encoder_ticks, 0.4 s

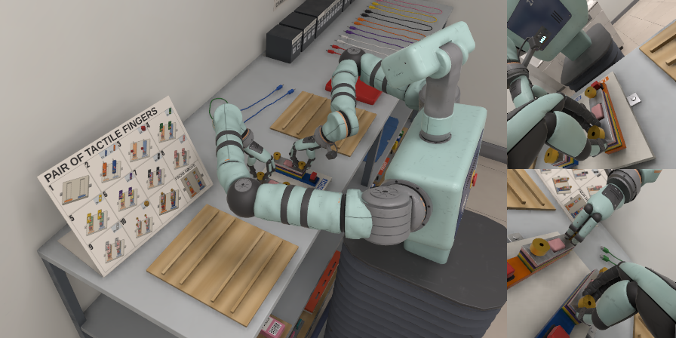R joints 89 44 -79 137 86 -118 146, 388 -44 919, 0 0 -100, 100 9 0, 16, tips 12 25 104, 18 52 105, 3 54 105. L joints 85 33 -63 73 160 -127 -56, 473 59 919, 0 0 -100, 94 34 0, 16, tips 12 -25 104, 18 -53 106, 4 -54 105. Torso joints 210. Base. Camera 11 926 1847, 36 -64 -68, -87 -50 1
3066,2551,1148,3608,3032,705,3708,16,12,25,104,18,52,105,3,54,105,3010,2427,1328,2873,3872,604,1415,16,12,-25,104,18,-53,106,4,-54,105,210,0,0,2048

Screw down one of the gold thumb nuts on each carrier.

3058,2558,1157,3610,3022,719,3677,2,12,25,104,18,53,105,3,54,105,3002,2437,1337,2886,3860,622,1420,13,12,-25,104,18,-53,106,4,-54,105,210,0,0,2048
